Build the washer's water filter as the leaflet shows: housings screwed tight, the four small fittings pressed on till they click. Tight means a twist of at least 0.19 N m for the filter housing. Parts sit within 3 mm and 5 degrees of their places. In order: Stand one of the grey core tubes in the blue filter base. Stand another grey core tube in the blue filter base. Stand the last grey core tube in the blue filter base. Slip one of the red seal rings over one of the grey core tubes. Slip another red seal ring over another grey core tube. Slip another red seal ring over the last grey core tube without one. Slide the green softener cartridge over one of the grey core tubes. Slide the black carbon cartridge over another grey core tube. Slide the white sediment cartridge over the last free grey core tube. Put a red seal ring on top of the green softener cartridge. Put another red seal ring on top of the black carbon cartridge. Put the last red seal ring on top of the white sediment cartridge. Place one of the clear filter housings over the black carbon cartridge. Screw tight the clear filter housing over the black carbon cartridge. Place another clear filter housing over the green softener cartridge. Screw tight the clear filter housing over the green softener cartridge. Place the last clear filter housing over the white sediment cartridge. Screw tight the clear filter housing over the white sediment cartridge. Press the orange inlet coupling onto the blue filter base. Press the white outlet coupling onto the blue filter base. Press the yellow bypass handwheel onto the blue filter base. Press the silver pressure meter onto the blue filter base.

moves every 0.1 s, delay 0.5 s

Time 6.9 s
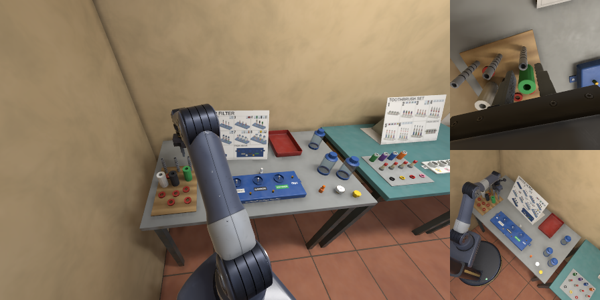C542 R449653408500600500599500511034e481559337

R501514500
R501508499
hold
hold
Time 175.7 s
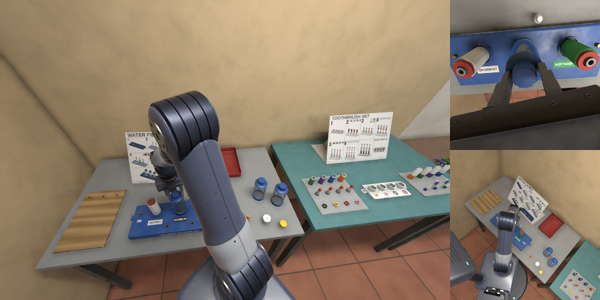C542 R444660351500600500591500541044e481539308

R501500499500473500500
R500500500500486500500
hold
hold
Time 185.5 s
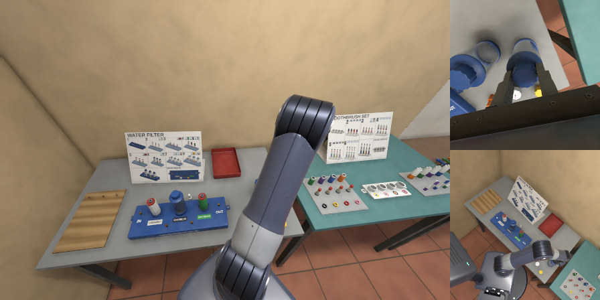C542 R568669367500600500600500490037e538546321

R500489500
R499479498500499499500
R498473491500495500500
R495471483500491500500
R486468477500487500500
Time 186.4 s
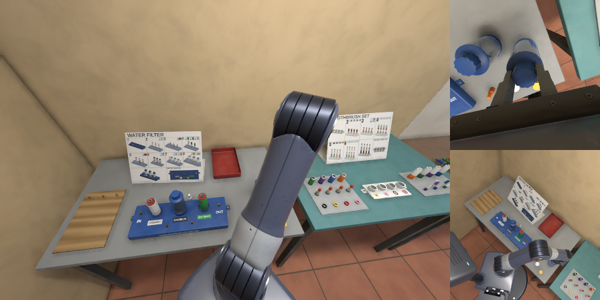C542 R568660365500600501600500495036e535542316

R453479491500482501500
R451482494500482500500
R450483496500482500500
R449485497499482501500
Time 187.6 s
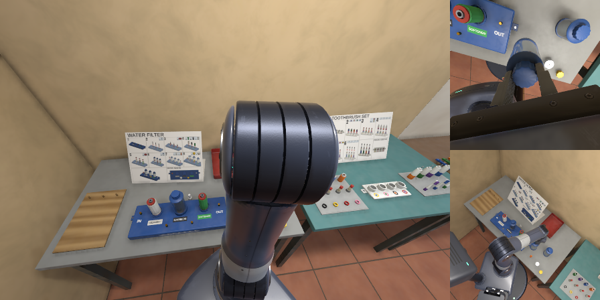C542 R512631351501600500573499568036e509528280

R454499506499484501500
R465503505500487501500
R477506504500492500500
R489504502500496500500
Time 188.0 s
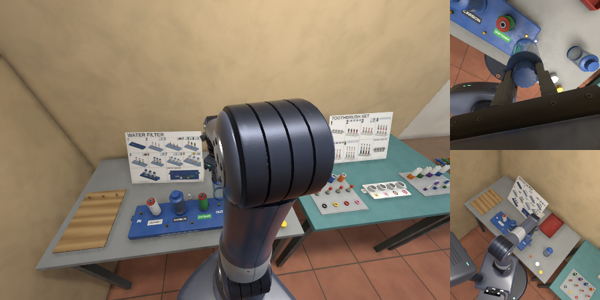C542 R490628353500600501552499586036e508528280

hold
hold
hold
hold
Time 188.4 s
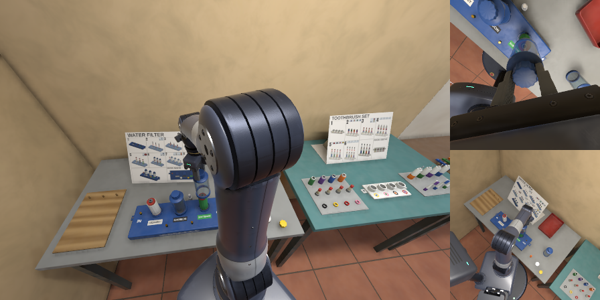C542 R472628354500600500532500595036e504529286

hold
R501500501
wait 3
R503509499500500501500
R505520499499500501500
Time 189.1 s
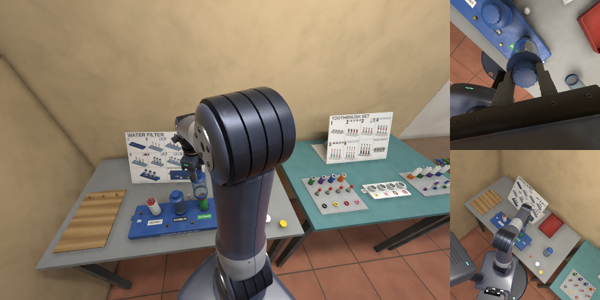C542 R471629355500600500530500595036e503529288

R504529500
R502534500
R501537499
R500536500
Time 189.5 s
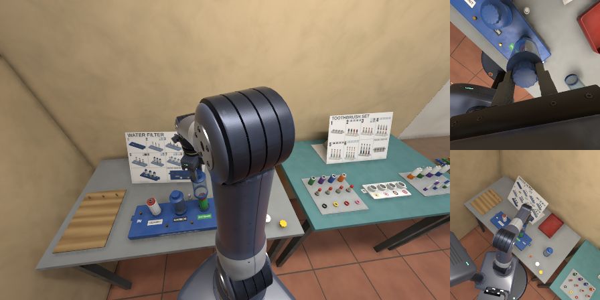C542 R471629355500600500530500595036e503529288

R500530500
R501523499
R501515500
R501510500
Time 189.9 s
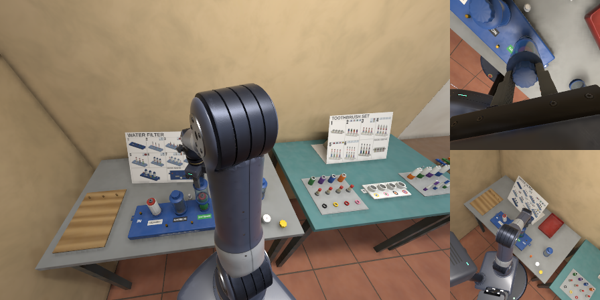C542 R472643355499600499530501595036e500531295

R500505500
hold
R500500500
hold
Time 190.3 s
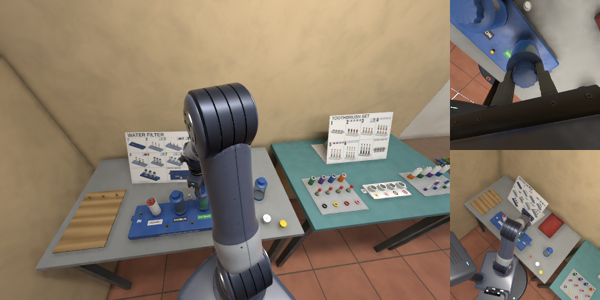C542 R472656355499600499530501595036e496534303

R500500500500504500500
R500500500500523500500
R500500500500544500500
R500500500500554499500
R500500500499555499500
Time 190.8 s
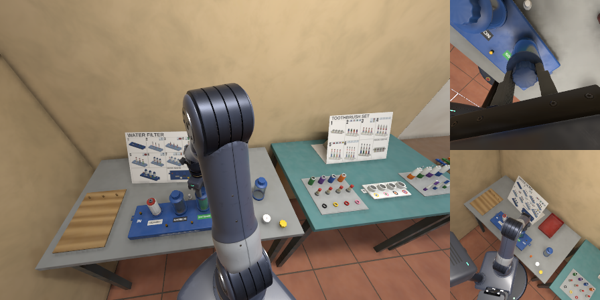C542 R472658355499600499530501595036e495535306

R500500500499555499500
R500500500499555499500
R500500500500555499500
R500500500499554499500
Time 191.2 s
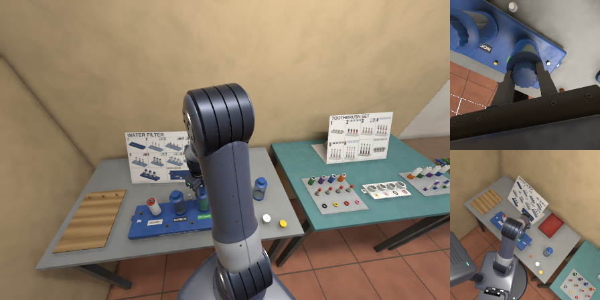C542 R472658355499600499568501573036e495534305

R500500500499556499500
R500500500499555499500
R500500500499555498500
R500500500498555498500
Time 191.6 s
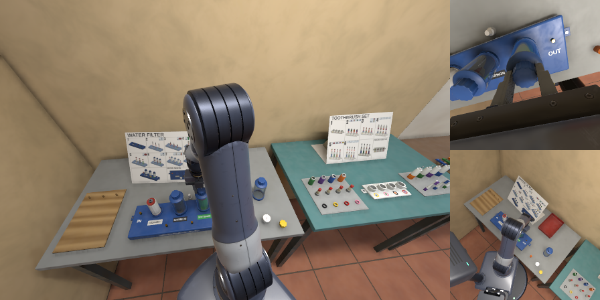C542 R472658355499600499600501499036e495535306

R500500500498555499500
R500500500498554499500
R500500500498555499500
R500500500498553499500
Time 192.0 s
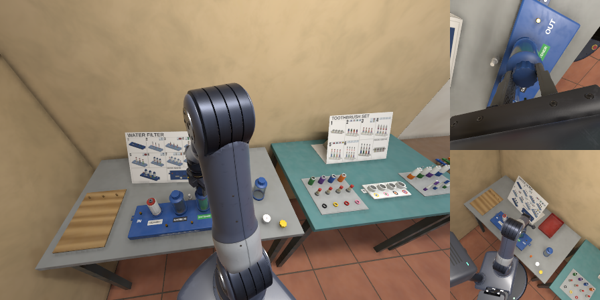C542 R472658355498600500566501425036e495534305

R500500500498542500500
R500500500498527500515
R500500500498514500509
R500500500
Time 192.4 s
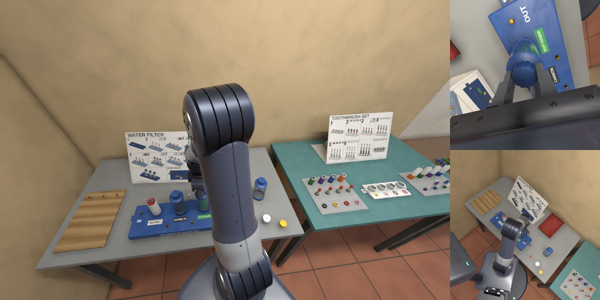C542 R472658355499600501489501401036e495534305

hold
R500500500500496501500
R500500500500477501500
R501499499500456501500
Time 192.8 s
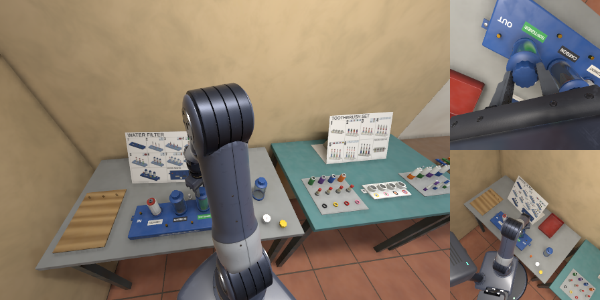C542 R472658355500600500438500421043e495535306

R501499500501448501500
R501500500501446501500
R500500500500446500500
R500500499500445500500
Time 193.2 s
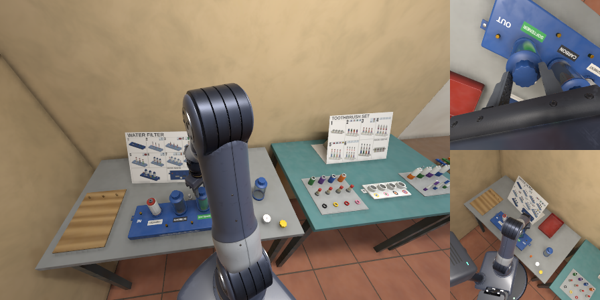C542 R472658355499600499443499418045e495535306

R500499500500445501500
R501499500500446501500
R501500500501446501500
R501500499501446501500
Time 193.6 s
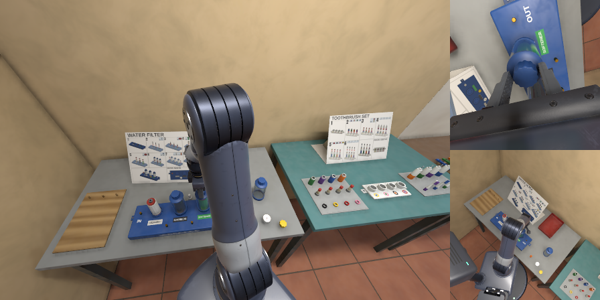C542 R472658355499600499517500402045e495535306

R500500499500445501500
R500500500500446500500
R501500500500446500500
R501499500500446501500
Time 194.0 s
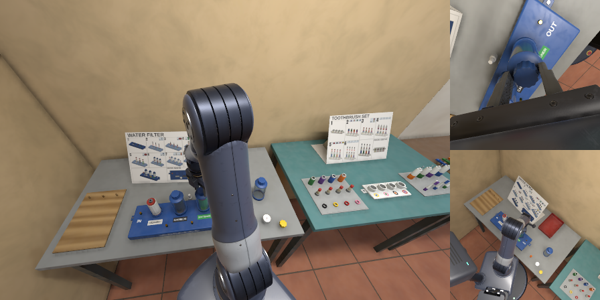C542 R472658355499600499584500446045e495535306

R500499500500446501500
R500500500501445501500
R501500500501445501500
R501499500500446501500
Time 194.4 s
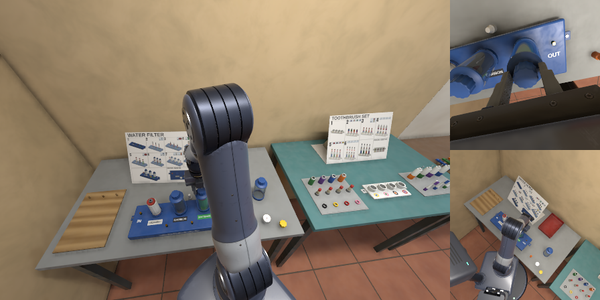C542 R472658355500600499597501526045e495535306

R500499500500446501500
R500500500501445501500
R501500499501446500500
R501500499501446500500
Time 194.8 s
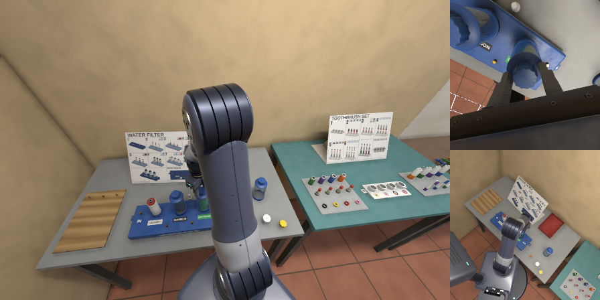C542 R472658355499600499546501589045e495535306

R500500500500446501500
R500500500500446501500
R501499500500446501500
R501499500501449501500
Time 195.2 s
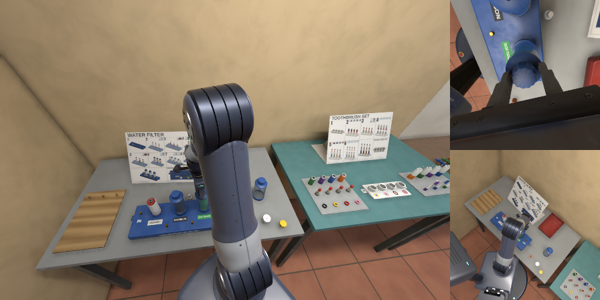C542 R472658355499600499465500594045e495535306

R501500500501459501500
R500500499500472500500
R500500500500487500500
R500500500500496500500
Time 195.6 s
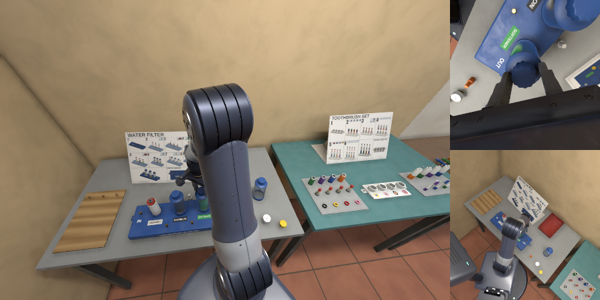C542 R472658355499600499408500538045e495535306

hold
R501499500500500500479
hold
hold
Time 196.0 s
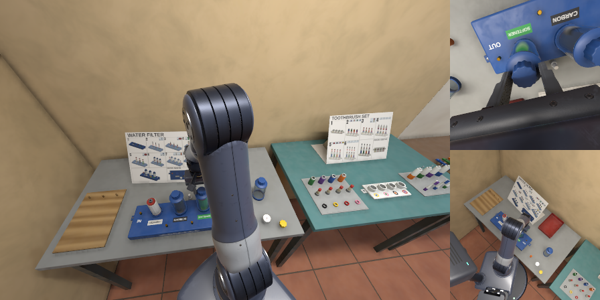C542 R472658355499600499401499485045e495535306

hold
R500500500500504500500
R500500500500524500500
R500500499500544500500
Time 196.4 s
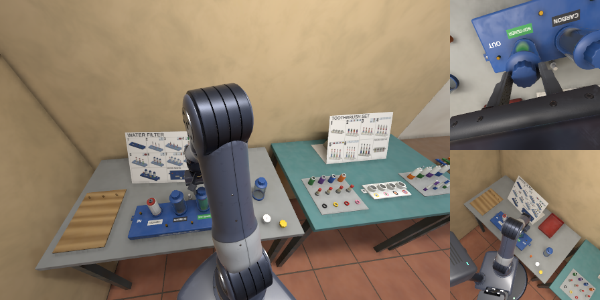C542 R472658355499600499401499484041e495535306

R500500499500553499500
R500500500499555499500
R500500500499556499500
R499500500499555499500
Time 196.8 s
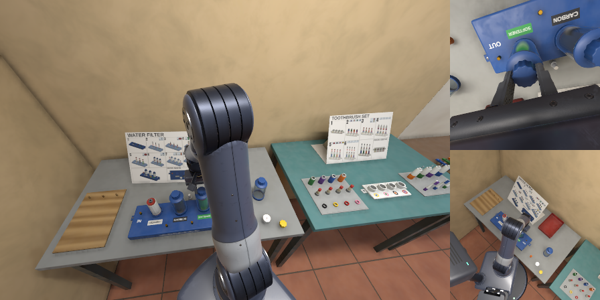C542 R472658355499600499400499491036e495535306

R499500500499555499500
R499500500498555499500
R499500500498555499500
R499500500498556499500
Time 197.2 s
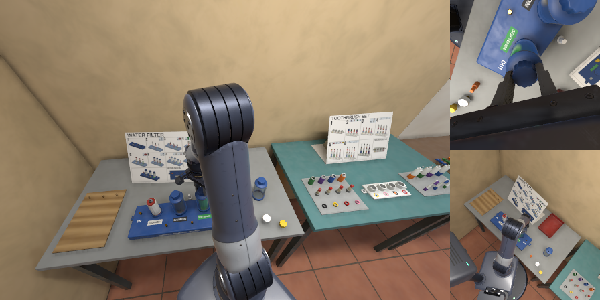C542 R472658355498600500424499565036e495535306

R499500500498556499500
R499500501498555500500
R499500501498555500500
R499500501498555500500
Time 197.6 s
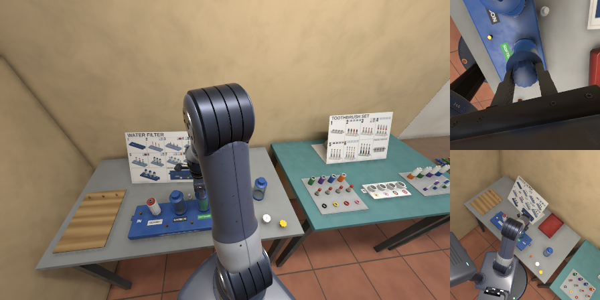C542 R472658355499600501496499600036e495534306

R499500501499556501500
R499500501500556501500
R499500501500555500500
R500500501500555500500
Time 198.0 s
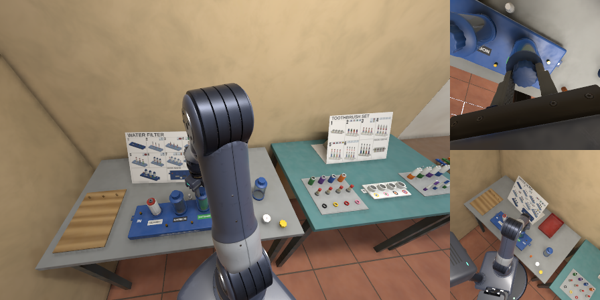C542 R472659355500600500572500569036e495535306

R500500501500555500500
R500500501499555500500
R500500501499555500500
R501500501499555499500
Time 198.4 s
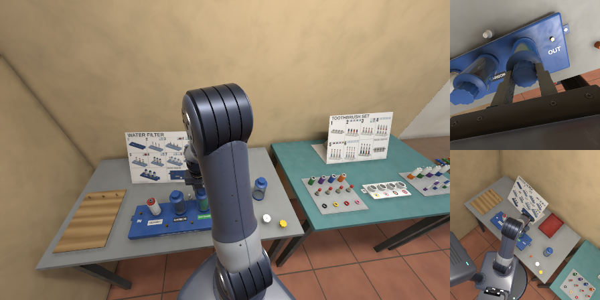C542 R472659355500600499600500493036e495535306

R501500501499555499500
R501500501499555499500
R501500501498556499500
R501500500498553499500
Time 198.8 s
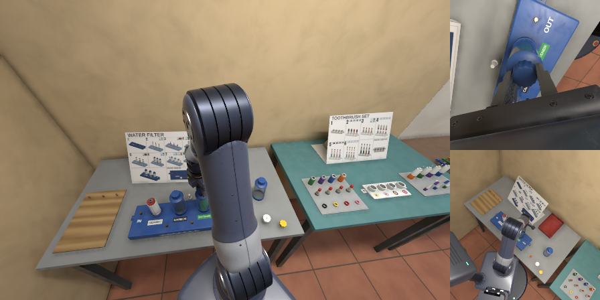C542 R472659355499600499562500421036e495535306

R501500500498542499500
R501500500498528499514
R501500500498513500508
R500500500499504500500
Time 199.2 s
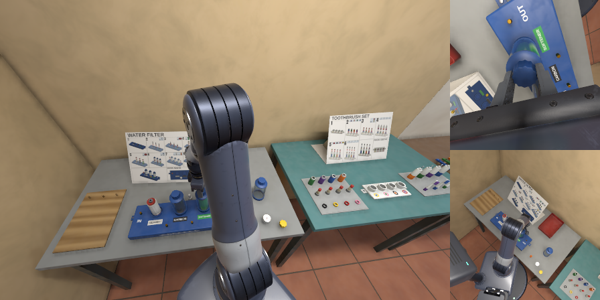C542 R472659355498600501483500401036e495535306

hold
hold
hold
R501499499500477501500
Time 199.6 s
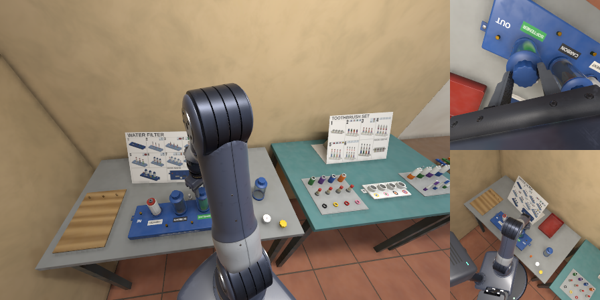C542 R472659355499600500434500425046e495535306

R501499499500453501500
R501500500500446501500
R500500500500446501500
R500500500501445501500
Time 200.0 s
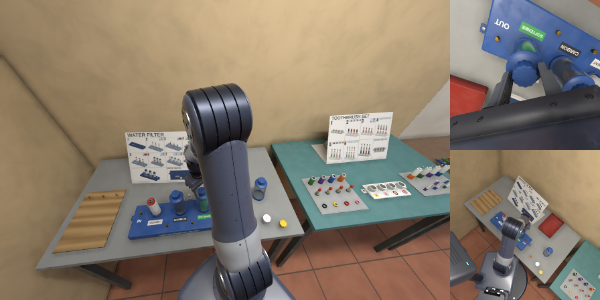C542 R472659355499600499433499426044e494535306

R500500500501445501500
R501500500500445500500
R501499500500445500500
R500499499500446501500
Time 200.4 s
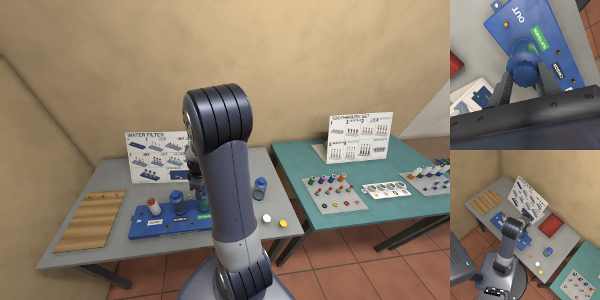C542 R472659355499600499492499400044e495535306

R500500499500445501500
R501500500501445501500
R501500500501445501500
R501499500500445501500
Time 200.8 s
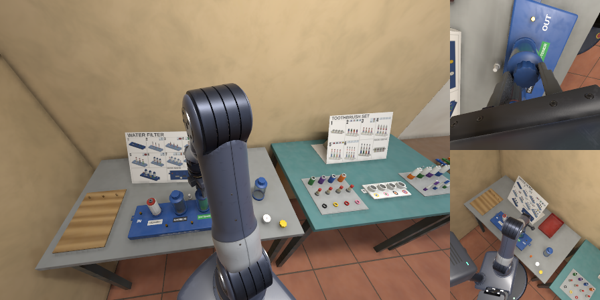C542 R472659355500600499569500427044e495535307

R500499500500445501500
R500500500500445501500
R501500499501445500500
R501500500501445500500
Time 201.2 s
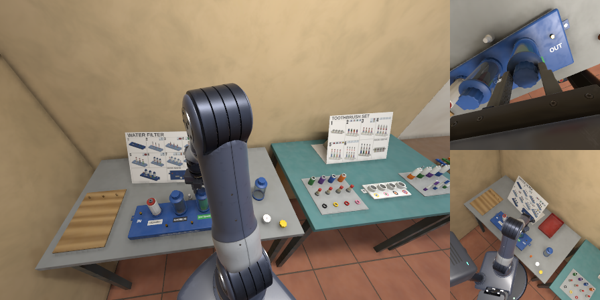C542 R472659355499600500600501502044e495535306

R500499500500445501500
R500500500500446501500
R501500500501445501500
R501500499501445501500
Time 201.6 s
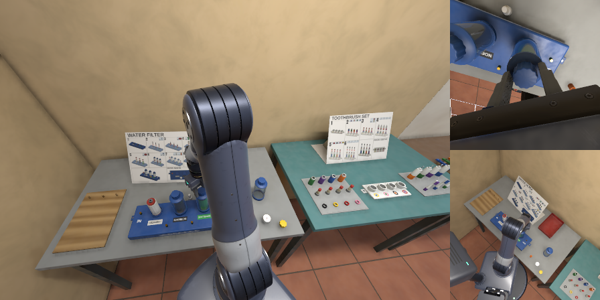C542 R472659355499600499565501576044e495535307

R501499500500445501500
R500499500500445500500
R500500500501445500500
R500500499501446501500
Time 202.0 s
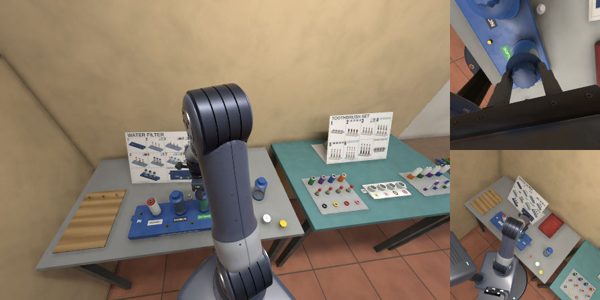C542 R472659355499600499488501599044e495535307

R501500500500448501500
R501499500500459501500
R501499500500473501500
R501500499500486500500
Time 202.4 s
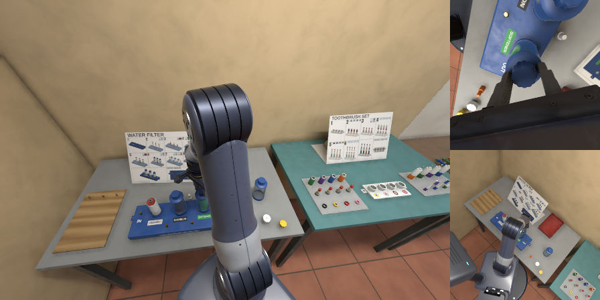C542 R472659355500600499418500557044e495535306

R500500500
hold
R500500500500500500479
R501500499
